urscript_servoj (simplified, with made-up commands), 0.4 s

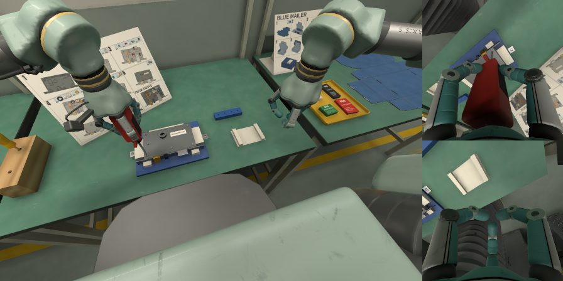R joints 116 71 -106 131 -114 111 -7, 347 -329 169, 0 0 -100, -86 -50 0, 15, tips 0 -15 132, 14 8 132, -13 8 133. L joints 99 32 -85 114 -118 117 126, 427 114 183, -1 -1 -100, 12 99 -1, 39, tips 0 22 145, 24 -16 146, -27 -17 145. Torso joints 313. Base. Camera 93 -22 536, 54 -17 -82, -29 -96 0
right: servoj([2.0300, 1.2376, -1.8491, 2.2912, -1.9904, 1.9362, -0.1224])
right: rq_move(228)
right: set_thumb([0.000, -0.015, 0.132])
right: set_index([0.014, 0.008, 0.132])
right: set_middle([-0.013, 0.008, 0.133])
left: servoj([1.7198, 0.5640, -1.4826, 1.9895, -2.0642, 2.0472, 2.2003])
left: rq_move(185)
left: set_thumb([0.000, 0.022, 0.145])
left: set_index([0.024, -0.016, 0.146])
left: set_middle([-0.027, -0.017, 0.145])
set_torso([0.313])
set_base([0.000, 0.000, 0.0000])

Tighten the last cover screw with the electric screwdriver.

right: set_index([0.014, 0.008, 0.133])
right: set_middle([-0.014, 0.008, 0.133])
left: servoj([1.7177, 0.5604, -1.4873, 1.9850, -2.0603, 2.0481, 2.1898])
left: rq_move(213)
left: set_thumb([0.000, 0.009, 0.140])
left: set_index([-0.019, -0.002, 0.118])
left: set_middle([0.016, -0.003, 0.119])
set_base([0.000, 0.000, 0.0002])
